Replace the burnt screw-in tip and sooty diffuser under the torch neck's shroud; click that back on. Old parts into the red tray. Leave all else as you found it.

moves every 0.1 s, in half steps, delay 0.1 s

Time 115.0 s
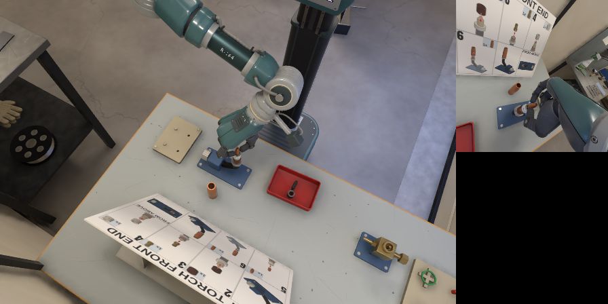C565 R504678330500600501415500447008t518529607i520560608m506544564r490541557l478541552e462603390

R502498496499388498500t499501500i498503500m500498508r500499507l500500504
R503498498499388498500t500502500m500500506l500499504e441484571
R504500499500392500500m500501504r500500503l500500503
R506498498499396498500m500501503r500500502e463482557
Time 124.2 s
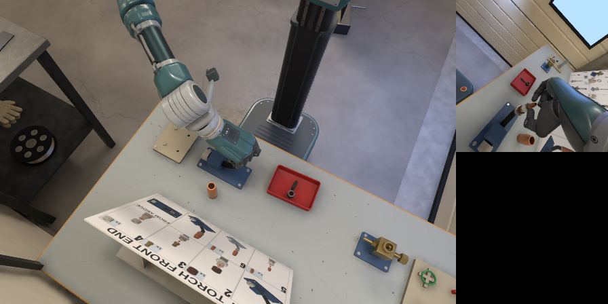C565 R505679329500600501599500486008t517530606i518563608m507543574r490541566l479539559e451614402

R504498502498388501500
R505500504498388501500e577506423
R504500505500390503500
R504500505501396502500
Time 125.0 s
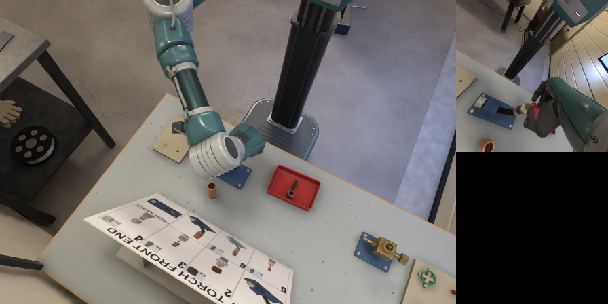C565 R506678330501600500558499582008t517530606i518563608m507543574r490541566l479539559e471615382

Rt500503500i500497500
Rt500505500i500495500
R503500500500502503500i501495500
R501500502500504500500i501495500
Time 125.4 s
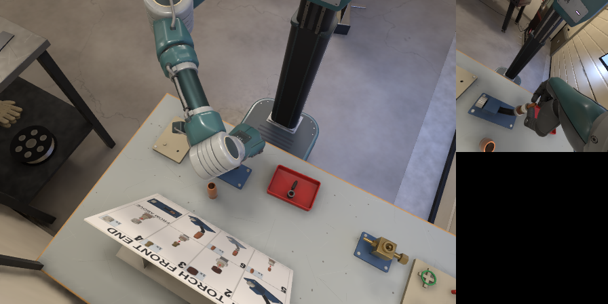C565 R505678330500600500558500582002t517534606i518559608m507543574r490541566l479539559e471615382

R501500502500504500500t500497500i501495500
R502500503500504500500i500495500
R504500502498504501500t501500500i500499499
R503500500500506500500t501504498i501497497m500500498r500500499l500500499
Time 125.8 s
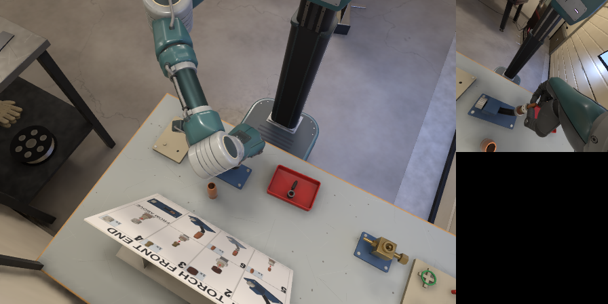C565 R506678330500600500560500580002t517532606i519555609m507544574r490541566l479539559e470615383

R502498499500506500500t501505498m500500497r500500497l500500497
R503498500500510500500t500503499m500500497
R503498500500520500500i500496498m500500497r500500497
R503498500500554500500t500503499m500500497r500500497l501500498
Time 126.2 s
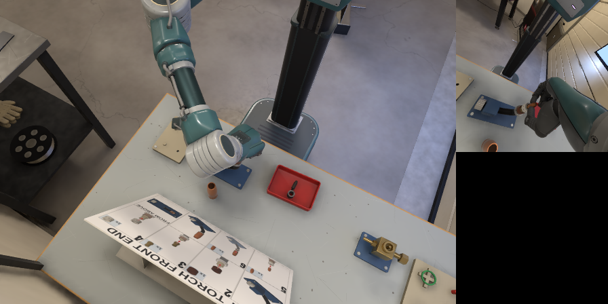C565 R505679330500600500567500574000t518534606i519556608m507544571r490541563l479539557e469616384

R502498499500588503500i500495498m500500497l501501498e440502550
R499498498500606500500m500500497r500500497l500501498
R499498498500608500500t501504498i501495498m500500497l500500498e428492574
R499500498500610500500t501505497i501494497m500500497r499500497l500500498
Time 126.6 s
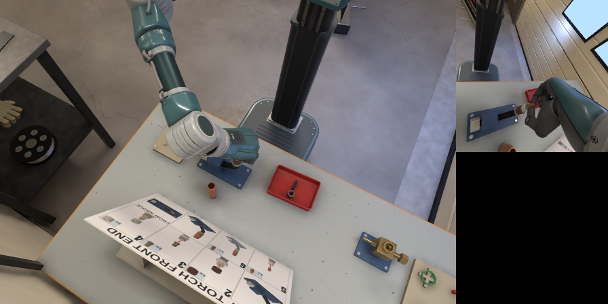C565 R505679329499600501599500515000t517534606i519555608m507544567r491541559l479540554e455616396

R500500500498608501500t501506497i501493496m500500497l500501498e442472573
R500498500497598500500r500501498l500501498
R501500502499586498500t501507497i502492496m500501498
R501500502500578500500r500501499l500501499e490428520
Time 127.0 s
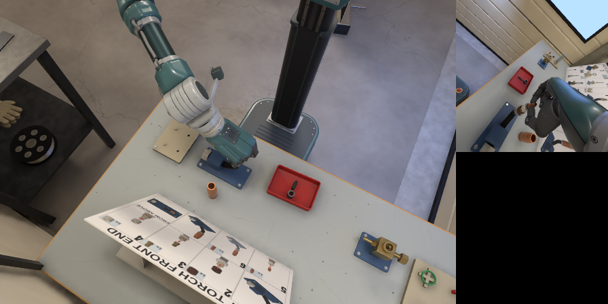C565 R505679329500600500585500448000t517535606i519555608m507544564r490541557l478541552e446609408

R500500503501566502500r499501499
R500500503500556503500e515420494
R501502504498552501500
R501502504500550500500e511468494
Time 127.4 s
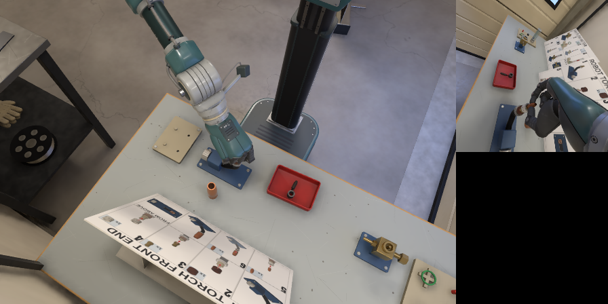C565 R504678329500600500555500417000t517535606i520555608m507545563r490542556l478542551e448592408

R501502504501554502500
R501502504501558502500
R501502504500562503500
R501500504498570501500
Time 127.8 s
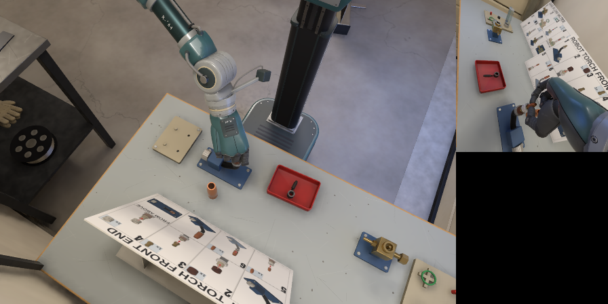C565 R504678329500600500518500402000t517535606i520555608m507545563r490542556l478542551e448594408

R501500504501586502500
R501500504501602502500e532524449
R501500504501610502500
R502500503500610503500e558520427
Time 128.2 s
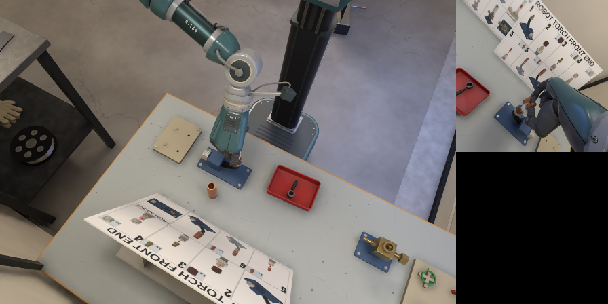C565 R504678330501600500452500412000t517535606i520555608m507545563r490542556l478542551e453600399

R504500505501610502500
R504500505501610502500e564530435
R504500505501610502500e563534444
R505500504502594503500t503508496r500501499
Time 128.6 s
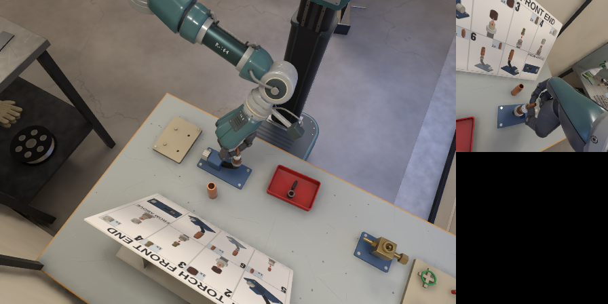C565 R504678330500600499404500471000t517534606i520554608m507545563r490542556l478542551e466605386

R504500502503554500500
hold
hold
R503500500501498502500t502507497i500494496
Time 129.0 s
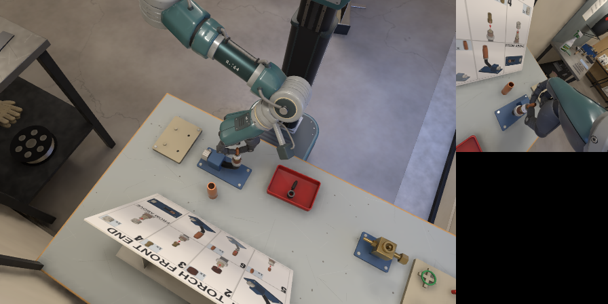C565 R504678331500600500400500495000t518534606i520554608m507545563r490543556l478542551e469608383

R503500500501494502500t501503499i500497499
R503500500502490499500t500499500i500501500
R503500500502482499500
R500500500500448500500t500498500i500502500
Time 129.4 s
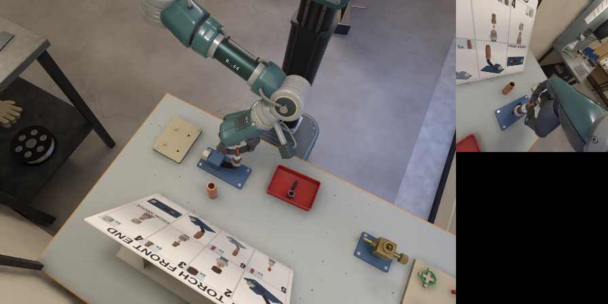C565 R504678331500600500401500487002t518533607i520556608m507545563r490543556l478542551e468608384

R499500498500414500500t500497500i500502500e454468539
R500498500500394500500t500495501i500505500m500500501r500500501
R502498499500390500500t500494501i499507500m500499505r500499502l500500503e435472563
R502496499499388498500t499498500i498505500m500500506r500498506l501498505
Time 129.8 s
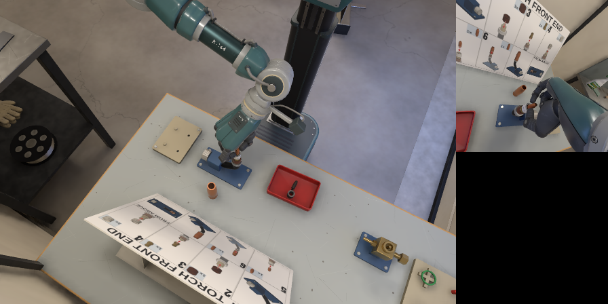C565 R503678330499600501431500427009t518528607i520560608m507544564r490542557l478542552e458602394

R503500498499388498500t499502499m500500506r500499504l501497504e440480574
R504502499500390500500m499500506r500497504l501498504
R506498498500396500500r500498503l500499504e468470551
R506496498499414498500m500499504r500499503l500500503
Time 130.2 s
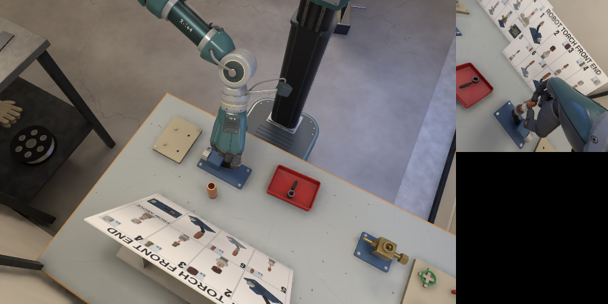C565 R504679330499600501502501400008t517530606i518563608m506544572r490539562l479539557e448597406

R504498499499436498500m500500502e502460509
R504502499500448497500r500500502
R504500499500452497500r500500502l501500501
R503498500499454498500
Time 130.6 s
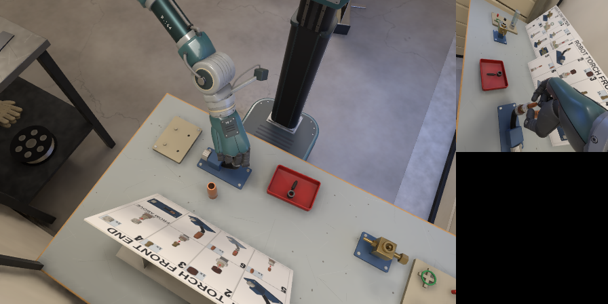C565 R504679329500600501543501410008t517530606i518563608m506544574r490539565l478539559e450589407

R504496499500452500500r500501501e489532506
R504498499500452500500e475574516
R504500502500450500500
R501500502500450500500
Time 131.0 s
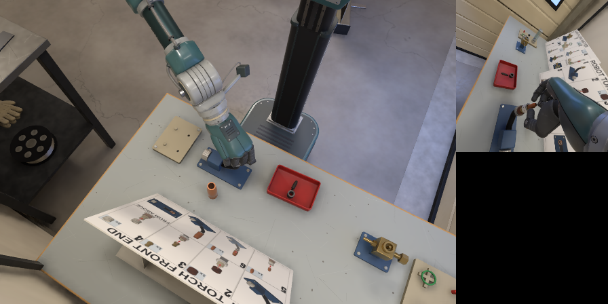C565 R504679329499600501570501429008t517530606i518563608m506544574r490540566l479539560e446599409

R506498501500438500500
R508500501499422498500
R507500502499408498500
R504500502500398500500e546538438
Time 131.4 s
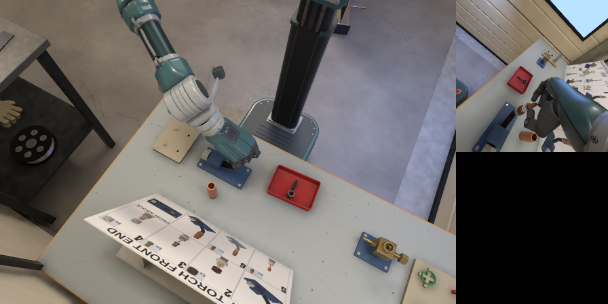C565 R505679329500600500596500474008t517530606i518563608m506544574r490540566l479539560e449612404

R506498501500390500500
R507500502500388500500e575514417
R505500504500388500500
R502500503498390501500e584496428
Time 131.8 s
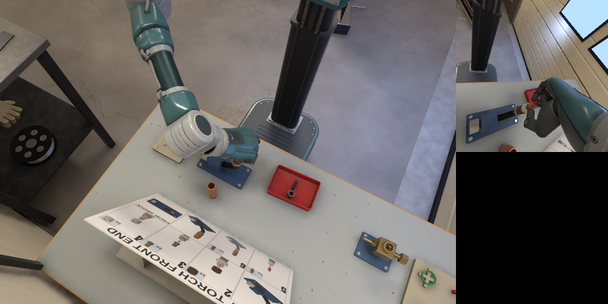C565 R505679329501600500587499550008t517530606i518563608m506544574r490540566l479539560e462616389

R502500503500406503500
R502498503501446504500
hold
R498500501500498503500
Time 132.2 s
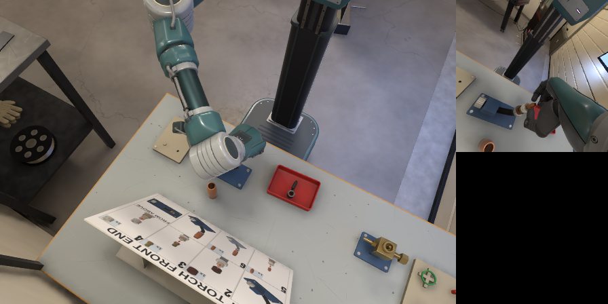C565 R506678330500600501558499582008t517530606i518563608m506544574r490540566l479539560e471615382

hold
hold
Rt500504500i500495499
R503498500500502500500t500505500
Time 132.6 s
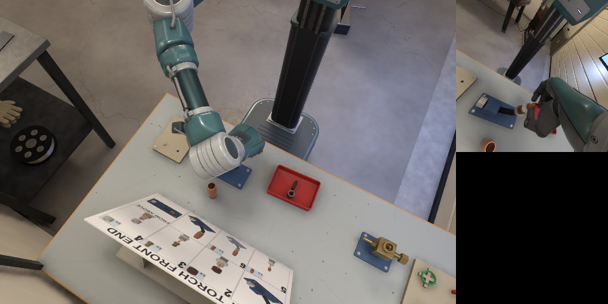C565 R505679330500600500558500582007t517531606i518562608m506544574r490540566l479539560e472615382

R503498500500504500500i500495500
Ri501495500
R504500502498504501500t501497500i501495500
R504500502498504501500i500497500
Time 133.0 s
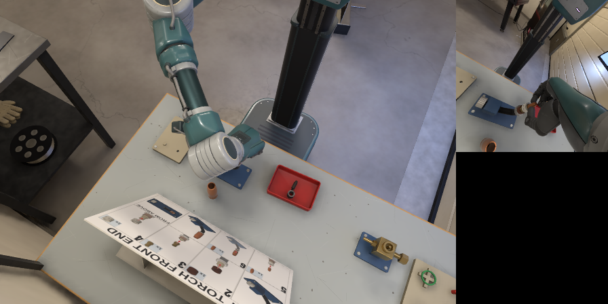C565 R505679330500600500560500580001t517534607i519556608m506544574r490540566l479539560e471615383

R501500502500506500500t501501498i500498498m500500499l500500499
R501500502500506500500t501506498i501496497m500500497r500500497l500500497
R503500500500510500500t500506498i501496497
R503498500500520500500t500503500i501497499m500500497r500500497
